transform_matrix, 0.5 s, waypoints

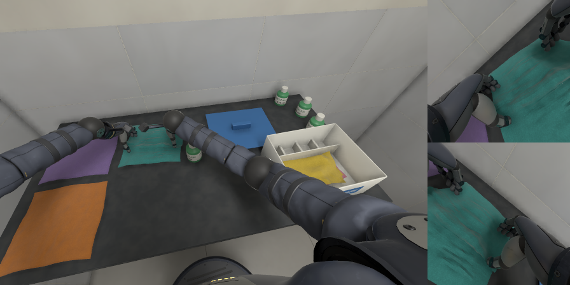R 664 19 26, 1 5 -100, 100 -1 1, 66, tips 15 6 125, 21 87 126, 4 87 125, -13 88 122, -27 90 109. L 700 202 17, 0 -6 -100, -97 26 -1, 72, tips 15 -3 125, 21 -90 126, 4 -90 126, -13 -90 122, -27 -91 109. Base. Head -15 50. Camera 124 -20 606, 62 -17 -77, -26 -97 0
right matrix: 0.012 1.000 0.014 0.664 0.998 -0.013 0.054 0.019 0.054 0.014 -0.998 0.026; gripper: 0.066; thumb: 0.015 0.006 0.125; index: 0.021 0.087 0.126; middle: 0.004 0.087 0.125; ring: -0.013 0.088 0.122; little: -0.027 0.090 0.109
left matrix: -0.257 -0.967 -0.003 0.700 -0.965 0.256 -0.055 0.202 0.054 -0.012 -0.998 0.017; gripper: 0.072; thumb: 0.015 -0.003 0.125; index: 0.021 -0.090 0.126; middle: 0.004 -0.090 0.126; ring: -0.013 -0.090 0.122; little: -0.027 -0.091 0.109
base: 0.000 0.000 0.000
head: -0.264 0.873

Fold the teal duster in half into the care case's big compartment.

right matrix: 0.012 1.000 0.014 0.664 0.998 -0.013 0.054 0.019 0.054 0.014 -0.998 0.025; thumb: 0.015 0.006 0.124; middle: 0.004 0.088 0.125; little: -0.028 0.090 0.109
left matrix: -0.256 -0.967 0.005 0.700 -0.965 0.256 -0.053 0.203 0.050 -0.018 -0.999 0.010; middle: 0.005 -0.090 0.125; ring: -0.013 -0.091 0.122; little: -0.027 -0.092 0.108
